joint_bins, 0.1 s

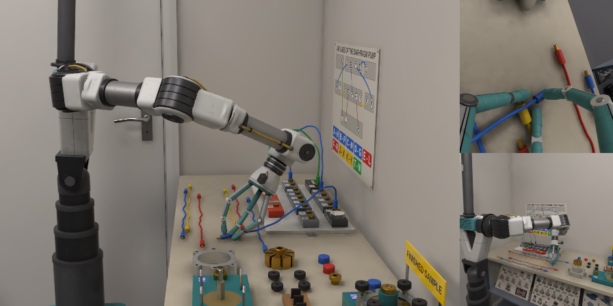R joints 98 43 -122 66 -73 100 67, 479 -361 17, -57 -16 -81, -58 77 26, 21, tips 0 -17 199, 15 9 200, -14 9 199. Torso joints 308. Base. Camera 351 -1933 583, 8 97 -21, 100 -8 0

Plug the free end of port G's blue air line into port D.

128 128 128 128 128 128 128 31 128 128 128 128 128 128 128 128 128 128 128 128 128
